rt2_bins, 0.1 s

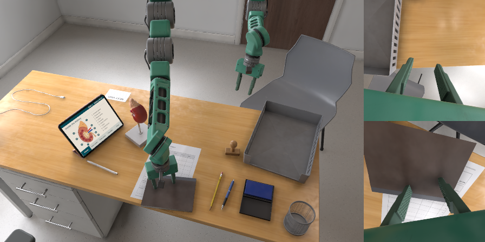R 585 -448 17, 0 0 -100, -4 -100 0, 64. L 327 15 132, 21 -27 -94, -79 -62 0, 50. Base. Camera 1191 -539 1013, -66 20 -73, 33 94 -5

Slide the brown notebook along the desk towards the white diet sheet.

0 124 137 128 128 128 128 98 128 128 128 128 128 128 131 128 128 128
